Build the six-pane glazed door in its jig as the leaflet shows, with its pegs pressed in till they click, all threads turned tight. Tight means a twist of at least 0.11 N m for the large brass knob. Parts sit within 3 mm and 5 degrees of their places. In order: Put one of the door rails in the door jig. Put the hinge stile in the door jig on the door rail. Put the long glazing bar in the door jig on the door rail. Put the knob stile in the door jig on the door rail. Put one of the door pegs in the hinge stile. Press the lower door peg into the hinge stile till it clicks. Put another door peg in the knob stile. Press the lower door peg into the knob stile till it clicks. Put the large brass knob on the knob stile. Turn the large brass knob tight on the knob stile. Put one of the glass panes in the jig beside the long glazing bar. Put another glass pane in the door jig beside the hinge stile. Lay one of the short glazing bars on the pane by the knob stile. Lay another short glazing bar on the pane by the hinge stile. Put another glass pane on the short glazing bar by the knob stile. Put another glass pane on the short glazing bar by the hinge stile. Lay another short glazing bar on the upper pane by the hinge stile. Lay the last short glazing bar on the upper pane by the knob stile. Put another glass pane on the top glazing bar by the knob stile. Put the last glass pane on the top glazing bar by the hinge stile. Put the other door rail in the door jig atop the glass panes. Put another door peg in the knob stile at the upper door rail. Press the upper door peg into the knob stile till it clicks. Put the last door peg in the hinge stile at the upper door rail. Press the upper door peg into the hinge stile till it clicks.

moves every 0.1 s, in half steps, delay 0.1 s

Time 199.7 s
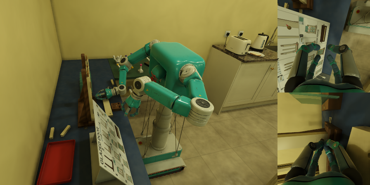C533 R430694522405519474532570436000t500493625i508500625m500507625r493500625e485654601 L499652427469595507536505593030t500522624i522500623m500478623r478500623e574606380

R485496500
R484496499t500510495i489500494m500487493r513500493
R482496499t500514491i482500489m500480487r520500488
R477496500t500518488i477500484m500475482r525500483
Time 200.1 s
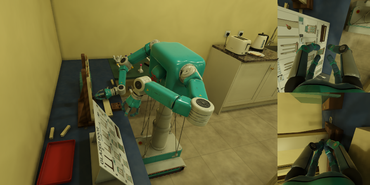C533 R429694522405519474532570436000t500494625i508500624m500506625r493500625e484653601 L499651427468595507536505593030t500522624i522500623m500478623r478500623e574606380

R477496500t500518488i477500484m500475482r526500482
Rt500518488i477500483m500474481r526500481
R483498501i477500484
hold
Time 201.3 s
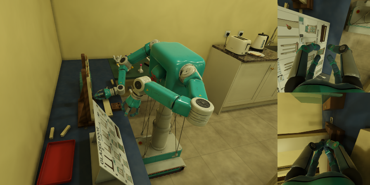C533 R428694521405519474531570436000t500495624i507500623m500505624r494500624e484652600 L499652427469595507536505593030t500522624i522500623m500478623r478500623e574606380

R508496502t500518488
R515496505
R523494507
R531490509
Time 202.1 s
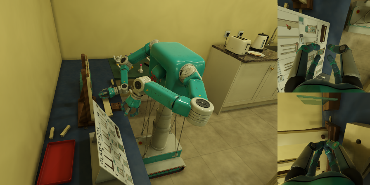C533 R437692524405519474532570436000t500495624i507500623m500506624r494500624e485654604 L499652427469595507536505593030t500522624i522500623m500478623r478500623e574606380

Rt500484500i515500501m500516500r484500500
hold
hold
Rr497500500
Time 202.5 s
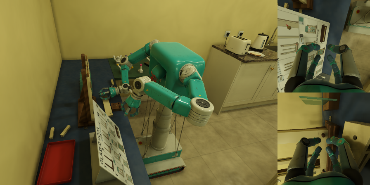C533 R438692524405519474532570436026t500479623i519500623m500519623r480500623e486654604 L499652427469595507536505593030t500522624i522500623m500478623r478500623e574606380

Ri501500500m500501500r500500499
hold
hold
R501494502501500496500 L510492495499498498500t500506500i507500500m500493500r494500500
R503490505503500490500 L520484487497494497500
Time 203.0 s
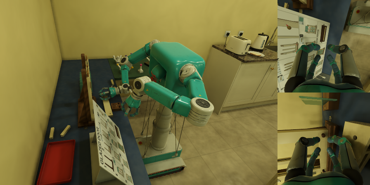C533 R438692524405519474532570436030t500478623i522500623m500522623r479500623e486654604 L499652427469595507536505593030t500522624i522500623m500478623r478500623e574606380

R508478509505500483500 L535476475497492495500i506500500m500494500
R514464515507500475500 L551470461496492493500r497500500
R521442527509498469500 L565466450496490493500
R527426537508498467500e474432546 L572466446498490493500
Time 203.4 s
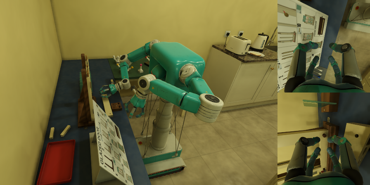C533 R441685528411538475545566440030t500478623i522500623m500522623r479500623e482647610 L510646418473596502530506595042t500528624i528500623m500472623r472500623e586596380

R528416548508498467500 L573464442500490492500
R526414554508498465500 L573466438502490492500
R522416559508498465500 L571470436502490494500
R519422564508498465500 L569472435502490492500
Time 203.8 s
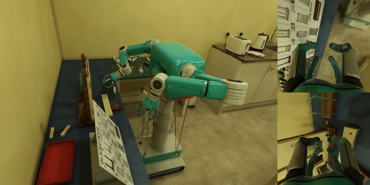C533 R446670537422558476560557444030t500478623i522500623m500522623r479500623e479634619 L523640407478597501524504597043t500528624i528500623m500472623r472500623e602582385

R515432569508496465500 L562476437504490493500
R510440572508494465500 L552484442506492493500
R508454573506494464500 L538490457506492493500
R506468571506494464500 L524492469504494495500
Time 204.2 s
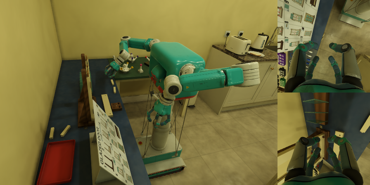C533 R450657552440577477574543449030t500478623i522500623m500522623r479500623e482614634 L536636394482598503517500598043t500528624i528500623m500472623r472500623e615568396

R509476569506494464500 L511496484
R514482567506492464500 L504498495
R522486554505490468500
R525486543504490474500
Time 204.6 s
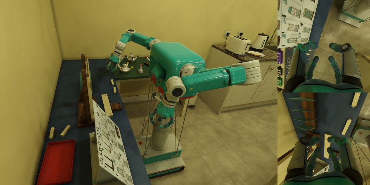C533 R453653566463590478586525455030t500478623i522500623m500522623r479500623e491601646 L538636391484599504515498599043t500528624i528500623m500472623r472500623e616566397

R520488525502492480500
R511492512502494486500
hold
hold
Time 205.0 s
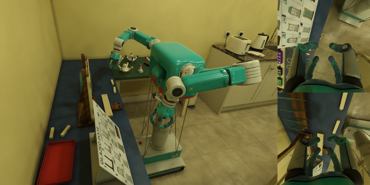C533 R457651571476595478591513461030t500478623i522500623m500522623r479500623e495597650 L538636391484599504515498599043t500528624i528500623m500472623r472500623e616567397

R502498501
hold
L500496500
R500488500e500500500 L500486500e501492498
R500470500e499494502 L502470501e500472500
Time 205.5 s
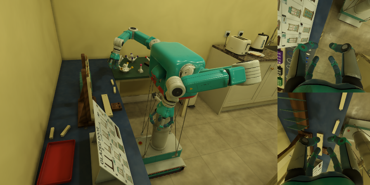C533 R457650571476595478591514461030t500478623i522500623m500522623r479500623e495597650 L537635391484599504515498599043t500528624i528500623m500472623r472500623e616566397

R501456502e499484502 L502456501e499454502
R501448502e500478500 L502448501e499448504
R500448500e498478499 L502448501e499450504
R501454498e498480499 L502456501e499454502
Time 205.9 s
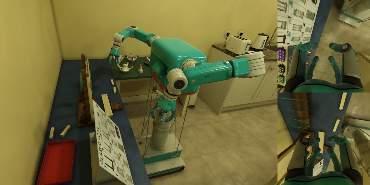C533 R457640571476595478591514461030t500478623i522500623m500522623r479500623e495593650 L538625392484599504515498599043t500528624i528500623m500472623r472500623e616556398

R502468501e500484500 L500468500e496460499
Re500498500 L500484500e496476499
hold
hold
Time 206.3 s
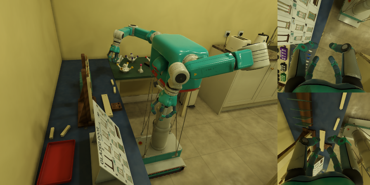C533 R457636571476595478591514461030t500478623i522500623m500522623r479500623e495591650 L538621391484599504515498599043t500528624i528500623m500472623r472500623e616550398

hold
hold
B500500499
B503500493
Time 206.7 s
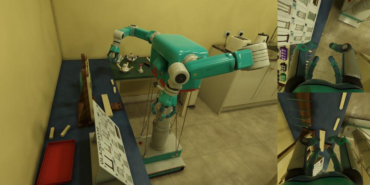C533 R457636571476595478591514461030t500478623i522500623m500522623r479500623e495591650 L538621391484599504515498599043t500528624i528500623m500472623r472500623e616550398

B507500481
B512500466
L496498501 B517499454
R500498502 B521498443
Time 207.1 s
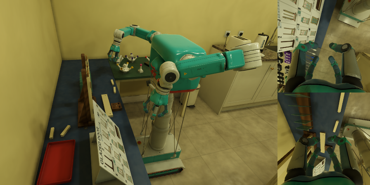C533 R456636580474595480587514453030t500478623i522500623m500522623r479500623e501591655 L522621394484599505524499597043t500528624i528500623m500472623r472500623e600550393

R500498502 B525497434
L500498502 B527496430
B528495431
B529493434
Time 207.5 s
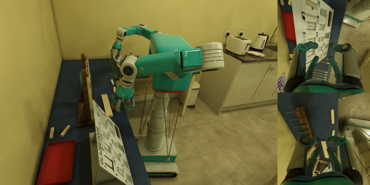C533 R459636599471595485577514437030t500478623i522500623m500522623r479500623e515591663 L487621404485599508542498591043t500528624i528500623m500472623r472500623e570550388

B529491442
B527490451
B524488458
B520486469
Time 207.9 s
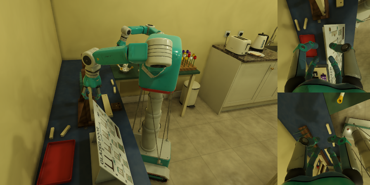C533 R467636621469595493559514420030t500478623i522500623m500522623r479500623e540591670 L446621425488599512563498578043t500528624i528500623m500472623r472500623e517550391

B517485480
B514484492
R499498498 L503498497 B509483505
hold
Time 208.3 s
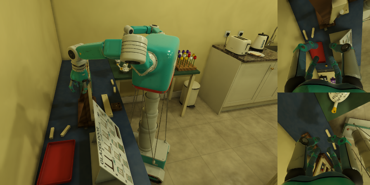C533 R469636628468595495553513416030t500478623i522500623m500522623r479500623e547591670 L434621434489599512569498573043t500528624i528500623m500472623r472500623e503550394

hold
hold
hold
hold
